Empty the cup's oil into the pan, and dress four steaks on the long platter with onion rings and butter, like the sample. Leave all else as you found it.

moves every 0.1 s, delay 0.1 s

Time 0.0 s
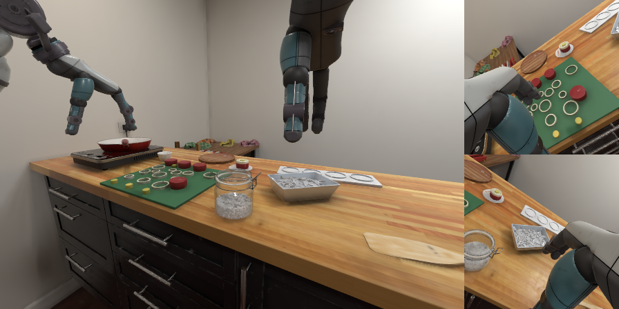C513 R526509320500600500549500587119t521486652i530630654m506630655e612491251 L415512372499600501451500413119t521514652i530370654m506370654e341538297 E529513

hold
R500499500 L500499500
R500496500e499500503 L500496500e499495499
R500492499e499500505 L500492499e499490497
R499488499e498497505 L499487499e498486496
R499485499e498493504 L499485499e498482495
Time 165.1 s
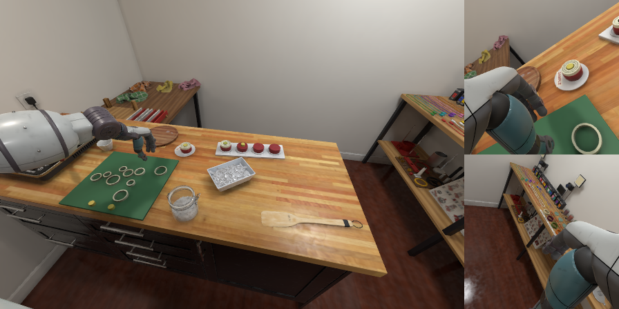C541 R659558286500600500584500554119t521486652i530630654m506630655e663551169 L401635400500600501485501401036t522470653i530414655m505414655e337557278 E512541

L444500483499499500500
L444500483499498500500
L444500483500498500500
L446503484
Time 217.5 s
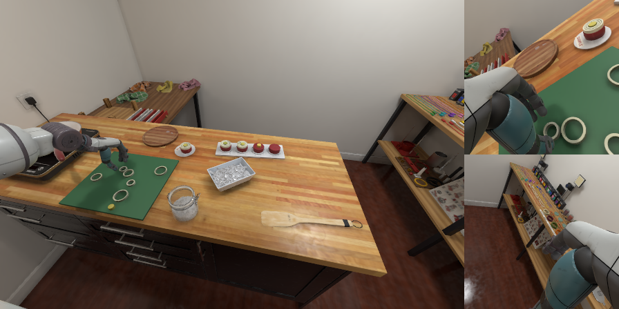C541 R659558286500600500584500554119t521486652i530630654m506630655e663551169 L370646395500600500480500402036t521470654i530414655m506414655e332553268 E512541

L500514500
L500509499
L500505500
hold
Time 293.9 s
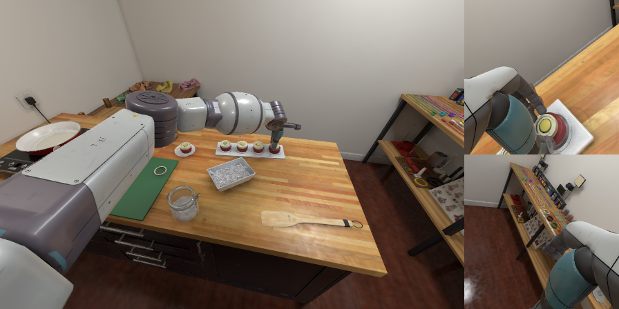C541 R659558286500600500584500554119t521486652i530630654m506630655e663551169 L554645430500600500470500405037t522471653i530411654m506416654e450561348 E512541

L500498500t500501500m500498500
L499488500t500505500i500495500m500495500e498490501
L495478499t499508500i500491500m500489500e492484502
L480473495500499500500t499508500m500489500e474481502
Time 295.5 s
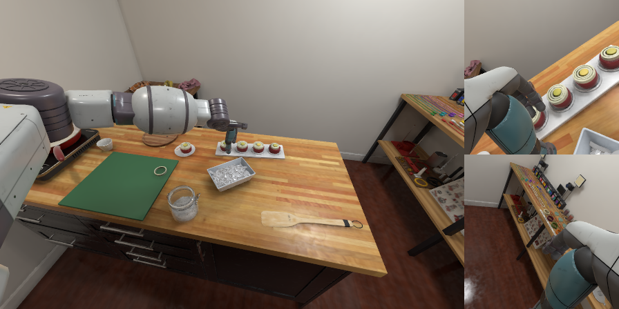C541 R659558286500600500584500554119t521486652i530630654m506630655e663551169 L494634414501600500480501402058t521481653i530403654m506403655e390549335 E512541

L441501484499496501500e455498471
L442499484499497500500e456497468
L442501484499497500500e458498466
L442499485500497500500e459498464
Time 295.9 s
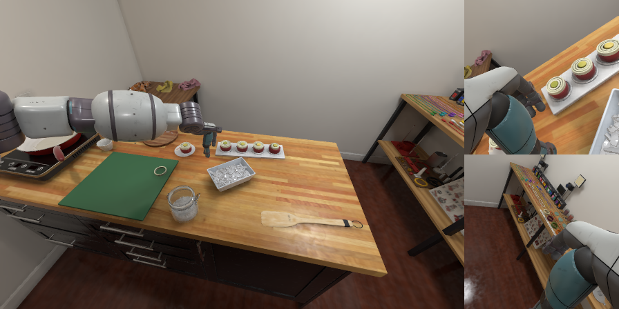C541 R659558286500600500584500554119t521486652i530630654m506630655e663551169 L471634407500600500485500401058t521481653i530403654m506403655e371548323 E512541

L442500484500497500500e462499463
L441501484499497501500e463500461
L441499485499497500500e466499459
L442501484499497500500e468499458
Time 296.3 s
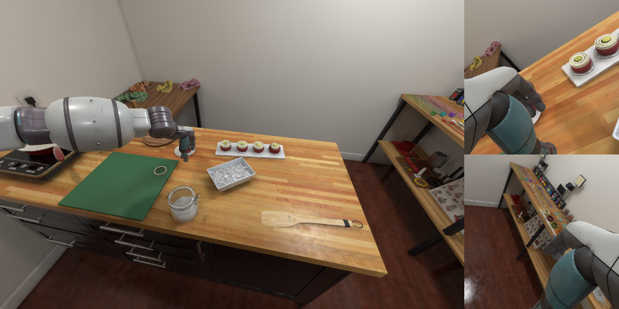C541 R659558286500600500584500554119t521486652i530630654m506630655e663551169 L447634401500600500489500401058t521481653i530403654m506403655e355548307 E512541

L443502484500497500500e470500458
L446508484500497501500e474502461
L451513487500497500500
L468517492500498500500
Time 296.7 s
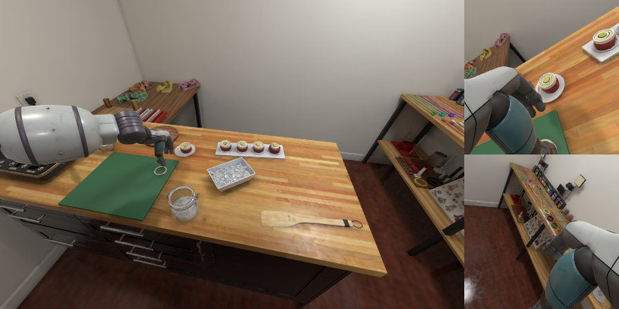C541 R659558286500600499584500554119t521486652i530630654m506630655e663551169 L424636394500600500493500400058t521481653i530403654m506403655e343548290 E512541

L485522496
L497517499
hold
hold
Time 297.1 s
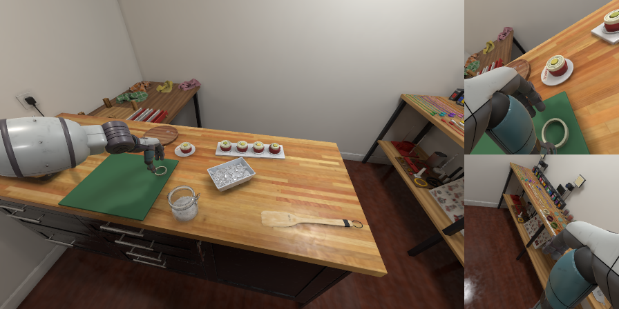C541 R659558286500600500584500554119t521486652i530630654m506630655e663551169 L415643392500600500495500400058t521481653i530403654m506403655e340550285 E512541

hold
hold
hold
L500508501
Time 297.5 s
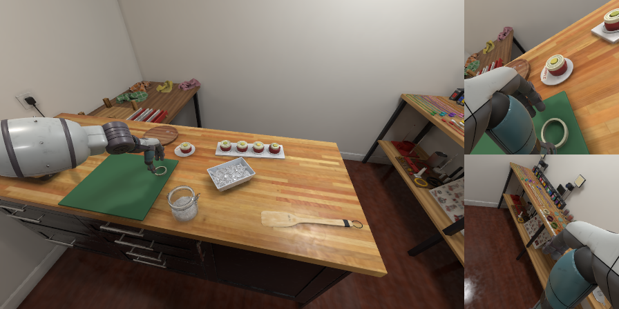C541 R659558286500600500584500554119t521486652i530630654m506630655e663551169 L415643392500600500495500400058t521481653i530403654m506403655e340550285 E512541

L500516501
L500520500499500500500
L500518501
L499514500
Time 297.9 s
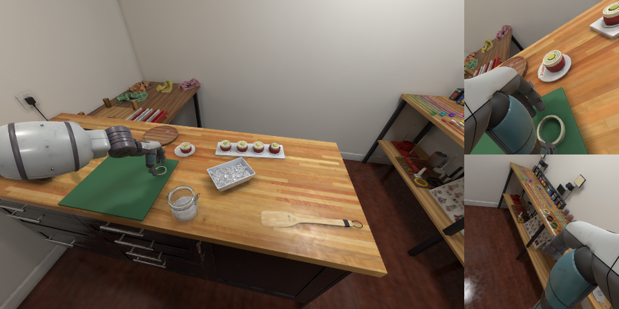C541 R659558286500600500584500554119t521486652i530630654m506630655e663551169 L415648392500600500495500400058t521481653i530403654m506403655e340551286 E512541

L500510500
L501504500
hold
hold
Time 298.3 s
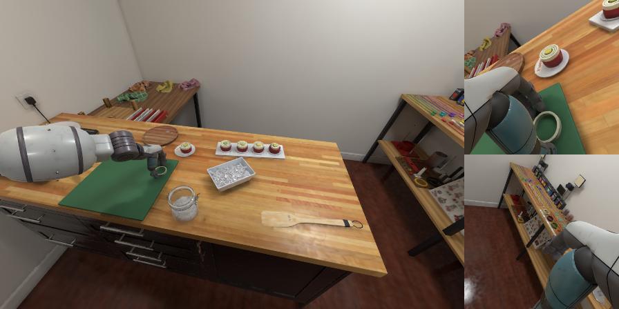C541 R659558286500600500584500554119t521486652i530630654m506630655e663551169 L415652392500600500495500400058t521481653i530403654m506403654e341553288 E512541

hold
Lt500498500i500501500m500502500
L500501500501500500500t500495500i500504500m500505500
hold
